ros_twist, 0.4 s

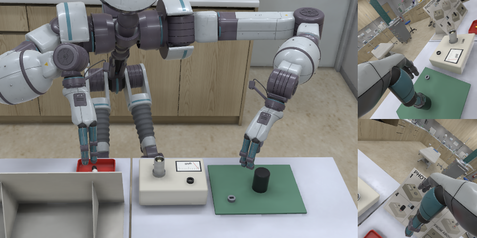R 610 -198 987, 0 0 -100, 100 0 0, 119, tips 21 -14 152, 30 130 154, 6 130 155. L 639 322 879, 0 -1 -100, -73 69 -1, 67, tips 22 -15 153, 30 -102 154, 5 -101 154. Camera 1825 -280 1935, -78 23 -58, 25 97 5

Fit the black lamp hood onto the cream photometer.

right_twist: {linear: {x: 0.000, y: 0.000, z: 0.000}, angular: {x: 0.00, y: 0.00, z: 0.00}}
right_gripper: {position: 0.119}
right_thumb: {thumb_x: 0.000, thumb_y: 0.000, thumb_z: 0.000}
right_index: {index_x: 0.000, index_y: 0.000, index_z: 0.000}
right_middle: {middle_x: 0.000, middle_y: 0.000, middle_z: 0.000}
left_twist: {linear: {x: 0.016, y: 0.081, z: -0.068}, angular: {x: 0.01, y: -0.02, z: 0.22}}
left_gripper: {position: 0.066}
left_thumb: {thumb_x: 0.000, thumb_y: 0.000, thumb_z: 0.000}
left_index: {index_x: 0.000, index_y: 0.000, index_z: 0.000}
left_middle: {middle_x: 0.000, middle_y: 0.000, middle_z: 0.000}
